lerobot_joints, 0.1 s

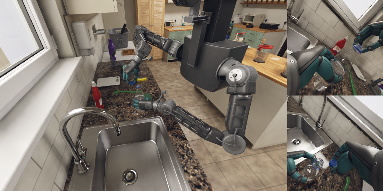R joints 122 58 -109 135 -108 74 -102, 445 -161 218, 0 0 -100, 100 4 0, 23, tips 15 26 124, 22 66 126, 3 64 125, -13 59 122. L joints 17 28 -51 122 24 -31 89, 419 -111 107, -7 -96 -26, -100 7 1, 56, tips 15 -11 124, 21 -82 125, 4 -82 125, -12 -82 122. Torso joints 377. Base. Camera 709 564 648, -35 -74 -57, -89 45 -3
{"right_j1.pos": 122.4, "right_j2.pos": 57.8, "right_j3.pos": -109.4, "right_j4.pos": 134.8, "right_j5.pos": -108.4, "right_j6.pos": 74.1, "right_j7.pos": -102.4, "right_grip.pos": 24, "right_thumb_x.pos": 14.6, "right_thumb_y.pos": 26.5, "right_thumb_z.pos": 124.1, "right_index_x.pos": 21.8, "right_index_y.pos": 65.9, "right_index_z.pos": 125.8, "right_middle_x.pos": 3.4, "right_middle_y.pos": 63.9, "right_middle_z.pos": 125.3, "right_ring_x.pos": -12.6, "right_ring_y.pos": 58.9, "right_ring_z.pos": 121.8, "left_j1.pos": 16.9, "left_j2.pos": 27.6, "left_j3.pos": -50.6, "left_j4.pos": 121.6, "left_j5.pos": 24.4, "left_j6.pos": -30.5, "left_j7.pos": 88.5, "left_grip.pos": 58, "left_thumb_x.pos": 14.9, "left_thumb_y.pos": -11.0, "left_thumb_z.pos": 124.5, "left_index_x.pos": 20.6, "left_index_y.pos": -81.8, "left_index_z.pos": 125.5, "left_middle_x.pos": 4.0, "left_middle_y.pos": -82.1, "left_middle_z.pos": 125.3, "left_ring_x.pos": -12.5, "left_ring_y.pos": -82.1, "left_ring_z.pos": 121.7, "t1.pos": 377.1, "forward.pos": 0.0, "left.pos": 0.0, "turn_left.pos": 0.0}

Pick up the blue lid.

{"right_j1.pos": 122.9, "right_j2.pos": 57.8, "right_j3.pos": -106.6, "right_j4.pos": 134.8, "right_j5.pos": -104.0, "right_j6.pos": 70.6, "right_j7.pos": -110.3, "right_grip.pos": 9, "right_thumb_x.pos": 18.6, "right_thumb_y.pos": 47.4, "right_thumb_z.pos": 118.1, "right_index_x.pos": 20.5, "right_index_y.pos": 51.3, "right_index_z.pos": 121.3, "right_middle_x.pos": 3.9, "right_middle_y.pos": 57.4, "right_middle_z.pos": 123.0, "right_ring_x.pos": -12.6, "right_ring_y.pos": 58.9, "right_ring_z.pos": 121.8, "left_j1.pos": 16.7, "left_j2.pos": 27.6, "left_j3.pos": -50.8, "left_j4.pos": 121.1, "left_j5.pos": 24.4, "left_j6.pos": -29.8, "left_j7.pos": 88.2, "left_grip.pos": 43, "left_thumb_x.pos": 15.4, "left_thumb_y.pos": -25.5, "left_thumb_z.pos": 123.0, "left_index_x.pos": 20.6, "left_index_y.pos": -73.3, "left_index_z.pos": 125.0, "left_middle_x.pos": 4.0, "left_middle_y.pos": -76.6, "left_middle_z.pos": 124.8, "left_ring_x.pos": -12.5, "left_ring_y.pos": -80.1, "left_ring_z.pos": 121.7, "t1.pos": 377.2, "forward.pos": 0.0, "left.pos": 0.0, "turn_left.pos": 0.0}
